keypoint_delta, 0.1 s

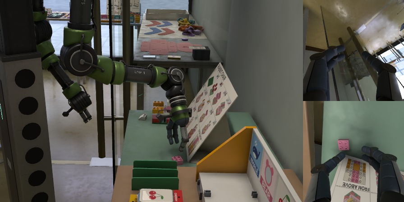R 107 613 1114, -1 100 0, -38 -1 92, 40, tips 0 -29 146, 12 28 146, -12 28 147. L -324 712 1570, 8 78 62, -67 -42 61, 41, tips 0 29 145, 12 -28 147, -12 -28 147. Base. Camera 1436, 1 37 93, 100 -2 0

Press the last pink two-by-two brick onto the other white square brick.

R499518471498499493504500505t500501500i500500500m500500500 L500500500497498503503502497t500500500i500499500m500499500 B500500500
